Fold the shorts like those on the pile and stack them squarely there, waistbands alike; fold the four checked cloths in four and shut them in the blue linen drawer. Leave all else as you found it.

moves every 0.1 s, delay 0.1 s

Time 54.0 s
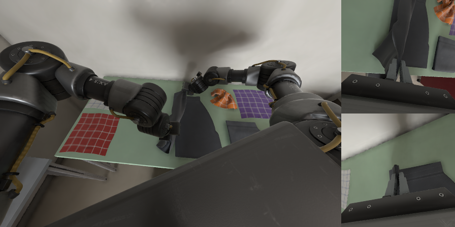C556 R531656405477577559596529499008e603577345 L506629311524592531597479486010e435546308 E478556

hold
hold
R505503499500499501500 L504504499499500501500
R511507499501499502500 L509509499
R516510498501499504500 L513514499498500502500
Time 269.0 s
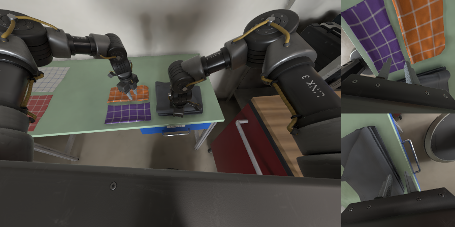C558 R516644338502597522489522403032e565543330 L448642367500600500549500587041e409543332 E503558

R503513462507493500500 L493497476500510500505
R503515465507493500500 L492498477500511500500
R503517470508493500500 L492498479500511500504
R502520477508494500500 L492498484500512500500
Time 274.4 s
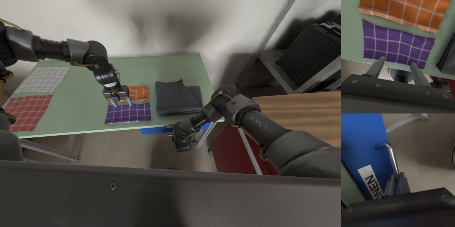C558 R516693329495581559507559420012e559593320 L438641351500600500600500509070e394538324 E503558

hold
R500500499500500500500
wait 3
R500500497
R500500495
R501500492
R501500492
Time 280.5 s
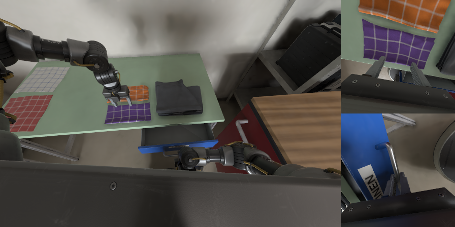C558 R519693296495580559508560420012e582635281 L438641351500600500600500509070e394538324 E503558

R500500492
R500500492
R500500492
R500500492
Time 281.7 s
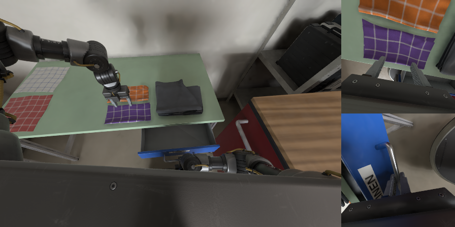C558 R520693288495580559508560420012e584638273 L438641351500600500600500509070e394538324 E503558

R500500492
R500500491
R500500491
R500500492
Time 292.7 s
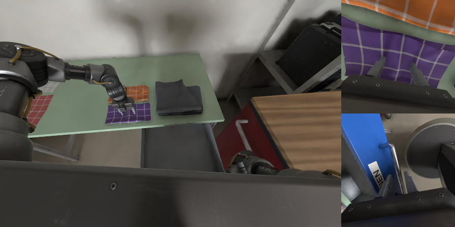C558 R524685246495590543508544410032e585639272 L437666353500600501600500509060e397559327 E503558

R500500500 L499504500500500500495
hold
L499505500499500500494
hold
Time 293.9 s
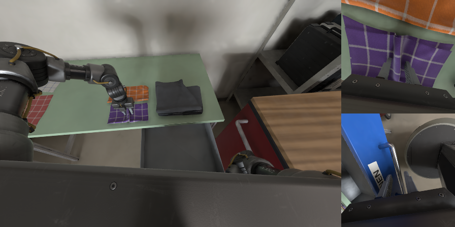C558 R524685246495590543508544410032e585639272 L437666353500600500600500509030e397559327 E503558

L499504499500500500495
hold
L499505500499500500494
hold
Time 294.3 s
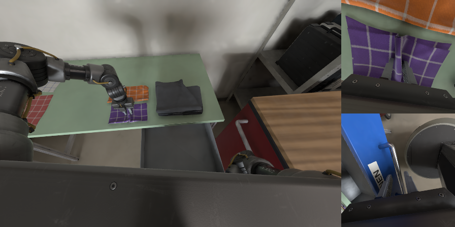C558 R524685246495590543508544410032e585639272 L437666353500600501600500509020e397559327 E503558

L500505499500500500495
hold
L499504499500500500492
L499504499499500500492
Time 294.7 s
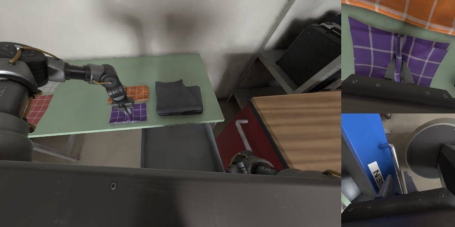C558 R524685246495590543508544410032e585639272 L437666353500600501600500509011e397559327 E503558

L499505499499500500495
L499505499500500500495
L500505499500500500495
hold
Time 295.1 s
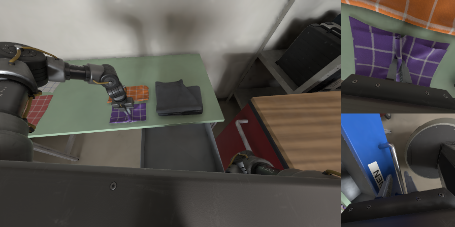C558 R524685246495590543508544410032e585639272 L437666353500600501600500509009e397559327 E503558

hold
R500498501 L500503499
R500492501e501493499 L500497499e500495500
R500484500e501484500 L499488500e500486500
R500476500e500477500 L500478500e499478500
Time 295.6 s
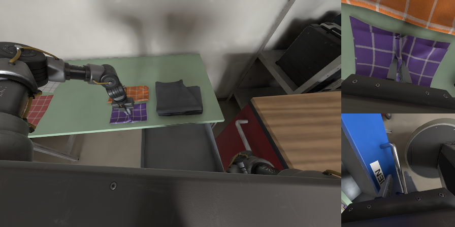C558 R524684246495590543508544410032e585640271 L437666353500600500600500509008e397560327 E503558

R500471499e501477499 L500471499e498473499
R500473500e501477499 L500472499e498474499
R500476500e500477499 L500475500e499476500
R500478501e500477500 L500478500e500477500
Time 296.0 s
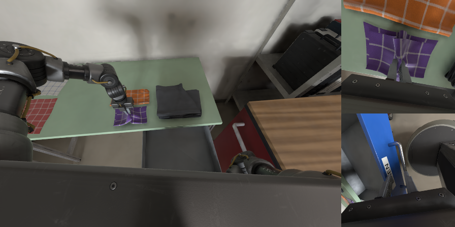C558 R524683246495590543508544410032e586639271 L437665353500600500600500509008e396558327 E503558

R500477500e500477500 L500478500e500477500
R500478500e500477501 L500478500e500477500
R500481499e499477501 L500480500e500479500
R500487500e499479502 L500486500e501484500
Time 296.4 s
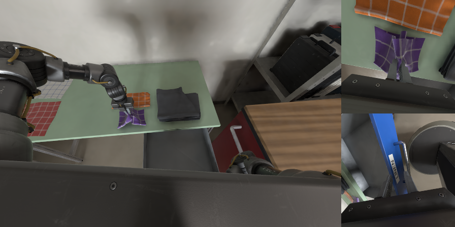C558 R524683246495590543508544410032e586640271 L437665353500600500600500509008e397559327 E503558

Re499488502 Le501492500
hold
hold
hold
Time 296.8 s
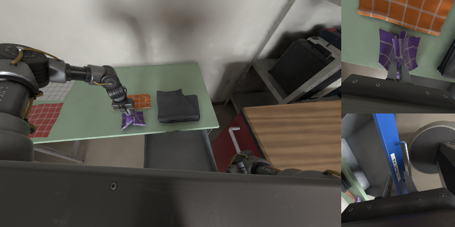C558 R524685246495590543508544410032e585639271 L437667353500600500600500509008e397559327 E503558

hold
L501502500
L500506500
L500509500
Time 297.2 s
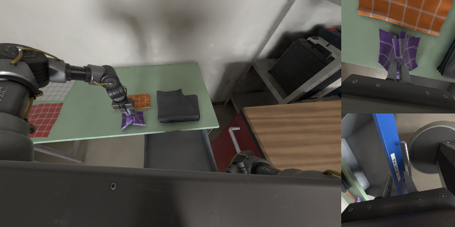C558 R524685246495590543508544410032e585639271 L437668353500600500600500509008e397560327 E503558

L500511500
L500512499
L500513499500501499500
L500512500
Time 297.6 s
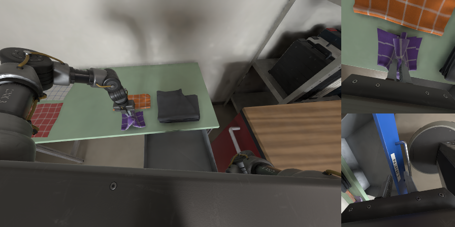C558 R524685246495590543508544410032e585639271 L437672353500600500600500509008e398562327 E503558

L500513500
L501512500
L501511500
L501509500
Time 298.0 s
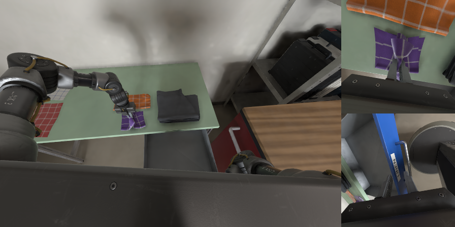C558 R524685246495590543508544410032e585639271 L437677353501600500600499508008e399566327 E503558

L500508500
L500505500
hold
hold
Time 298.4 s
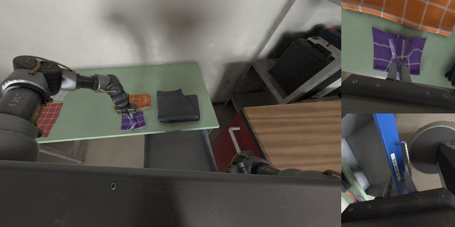C558 R524685246495590543508544410032e585639271 L438680353501600500600499508008e400569327 E503558

hold
L501500500501500500510
L502500500502499501518
L503500500502499501500
L504500500502500501521
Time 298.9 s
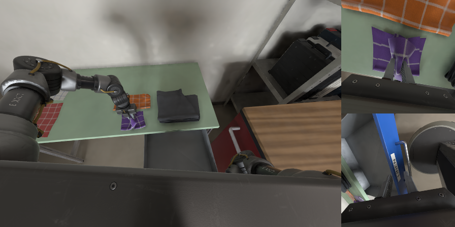C558 R524685246495590543508544410032e585639271 L438680353500600502600500509025e400569327 E503558

L504500499502500500500
L504501499503500500506
L503501499507499501500
L503502499510500501505
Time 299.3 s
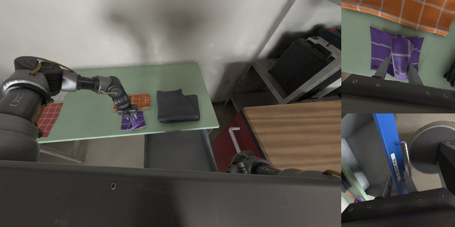C558 R524685246495590543508544410032e585639271 L440680353499600507600500509045e400569327 E503558

L503503498512500501500
L504503497513500501506
L504504496513500501500
L504504495512500501500
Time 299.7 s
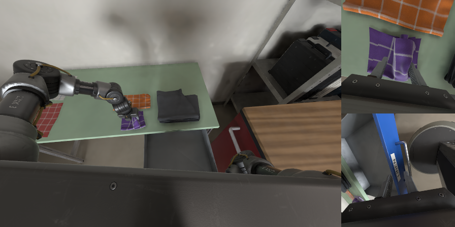C558 R524685246495590543508544410032e585639271 L441681352498598522600500509056e398571326 E503558

L502503496508500501500
hold
hold
hold
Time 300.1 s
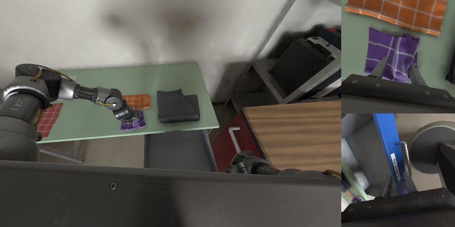C558 R524685246495590543508544410032e585639271 L442682351497595531600500509056e397573324 E503558

hold
L500502500
L500504500500500500492
L500505499
L500505499501500500500
L500504499
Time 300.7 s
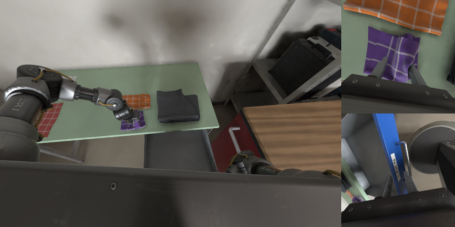C558 R524685246495590543508544410032e585639271 L442683351497595531600500509050e397574324 E503558

L500504499501500499493
L500503499
L500503498501500500500
L500503498502500500500
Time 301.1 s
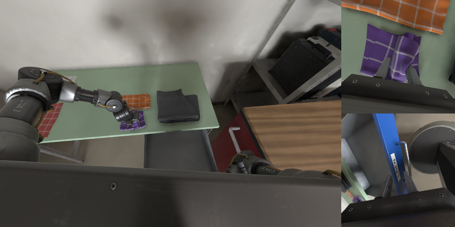C558 R524685246495590543508544410032e585639271 L441685350497595532600500509041e396576323 E503558

L501503498503500500494
L500502498505500500500e496508495
L500501498506501501500e493510493
L500501496507500501500
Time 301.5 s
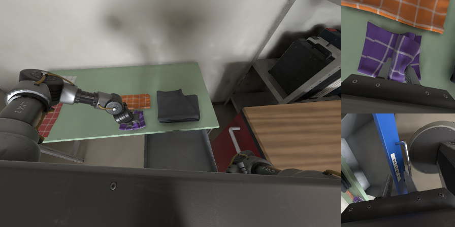C558 R524685246495590543508544410032e585639271 L442686350497594535600499509035e396578323 E503558

L500502495507500500500e492513490
L500502495507500500500e492511491
L500501494507500501492e493509493
L500500493507500501500
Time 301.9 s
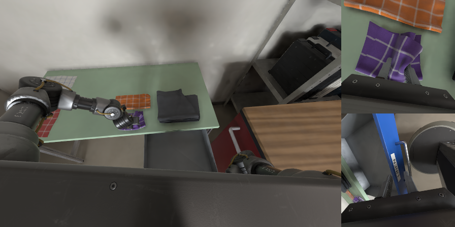C558 R524685246495590543508544410032e585639271 L441687348497590544600499509035e393582319 E503558

L500500493506500501500
L500500496504500500500
L500500498
hold
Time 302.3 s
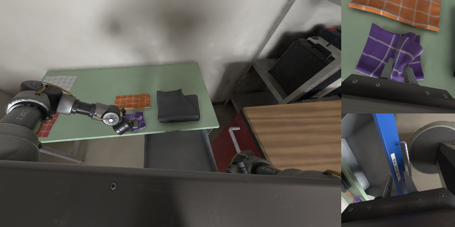C558 R524685246495590543508544410032e585639271 L442687346496586551600500509027e392584318 E503558

hold
hold
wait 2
L501492497
L502485494499500500500
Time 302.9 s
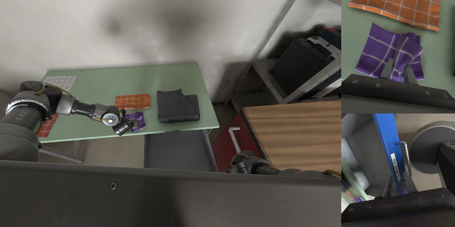C558 R524685246495590543508544410032e585639271 L442687346496586551600500509027e391585317 E503558

L502480492498500500500
L502479493498500500506
L501482495497500500500
L499487497496500500500
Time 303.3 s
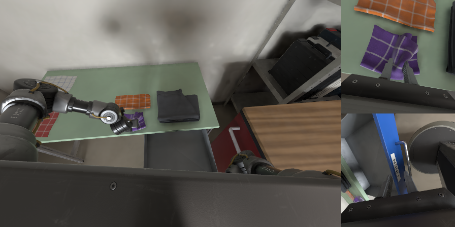C558 R524685246495590543508544410032e585639271 L442680343496587549600499509027e390581318 E503558

L493493502493500500500
L487498506489500499493
L480500512487500499500
L475501516487500499500
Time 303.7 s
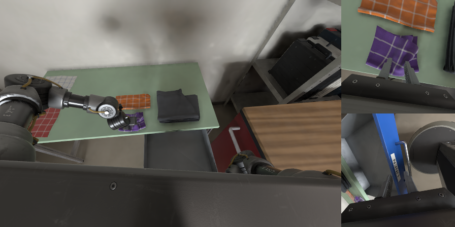C558 R524685246495590543508544410032e585639271 L439676344497592539600500509033e387575318 E503558

L476501516487500499500
L482502515487500499493
L488505513487500499500
L491510511487500499500
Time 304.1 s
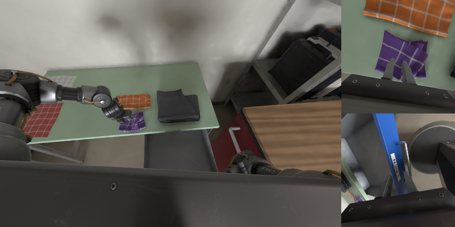C558 R524685246495590543508544410032e586639271 L431677349498597525600500509019e385572317 E503558

L493514508488500499500
L495516506489500499494
L496517505490500499500
L498515505492500499500
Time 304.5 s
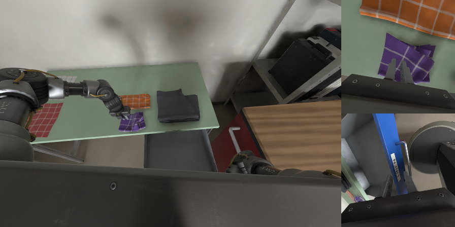C558 R524685246495590543508544410032e585639271 L428682353500600508600500509013e389573320 E503558

L500509503495500500500
L500503501
hold
hold
